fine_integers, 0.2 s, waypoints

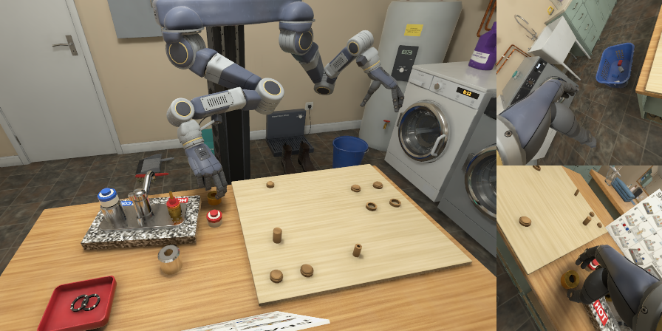R 390 -254 49, 0 0 -100, 97 23 0, 54, tips 15 12 125, 24 81 125, 7 81 126, -10 40 66, -22 39 60. L 348 425 168, 0 0 -100, -80 -60 0, 96, tips 15 12 123, 21 -106 124, 4 -106 125, -13 -107 122, -28 -104 102. Base. Camera 1005 -417 539, -76 34 -55, 42 91 -2
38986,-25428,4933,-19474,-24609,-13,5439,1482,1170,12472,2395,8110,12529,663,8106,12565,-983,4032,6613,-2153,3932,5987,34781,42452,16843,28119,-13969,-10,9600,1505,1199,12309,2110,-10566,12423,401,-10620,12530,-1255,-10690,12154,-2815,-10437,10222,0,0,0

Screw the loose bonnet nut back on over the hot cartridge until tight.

38986,-25428,2133,-19448,-24609,-31,3901,1490,1850,12473,2395,7232,12529,661,7108,12564,-984,4036,6562,-2135,3932,5990,34805,42373,16877,28022,-14198,54,9600,1505,1199,12309,2111,-10566,12423,401,-10620,12530,-1255,-10690,12154,-2815,-10437,10222,-5,3,0
